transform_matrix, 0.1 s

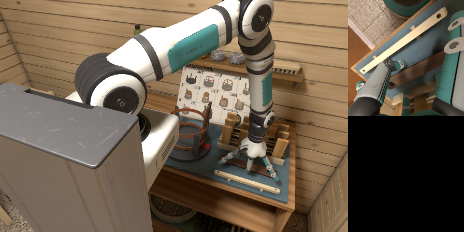R 449 -308 58, -9 -1 -100, 100 1 -9, 113, tips 0 -14 147, 113 -36 129, 52 72 147, -52 73 147, -110 -35 132. Base. Camera -260 -273 819, 73 31 -61, 38 -92 -1
matrix: -0.008 0.996 -0.088 0.449 1.000 0.007 -0.005 -0.308 -0.005 -0.088 -0.996 0.058; gripper: 0.113; thumb: 0.000 -0.014 0.147; index: 0.113 -0.036 0.129; middle: 0.052 0.072 0.147; ring: -0.052 0.073 0.147; little: -0.110 -0.035 0.132
base: 0.000 0.000 0.000

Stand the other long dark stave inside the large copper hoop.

gripper: 0.109; thumb: 0.000 -0.024 0.145; index: 0.112 -0.036 0.130; middle: 0.045 0.062 0.150; ring: -0.045 0.063 0.150; little: -0.113 -0.037 0.128
